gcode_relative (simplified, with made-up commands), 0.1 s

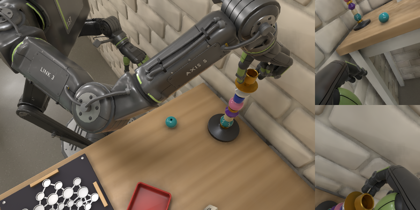R 619 -239 1165, -2 -1 -100, 87 49 -2, 37, tips 16 20 124, 24 73 125, 6 72 125, -9 40 62, -22 39 56. L 288 -8 862, 16 -28 -95, -87 41 -27, 96, tips 15 12 123, 21 -106 124, 4 -106 125, -13 -107 122, -28 -104 102. Base. Camera 434 -613 1553, -6 56 -83, 99 11 1

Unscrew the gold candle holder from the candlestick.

T1 G91 G1 X0.9 Y-0.2 Z-0.3 A-0.1 B-0.3 C-10.7 S21.4
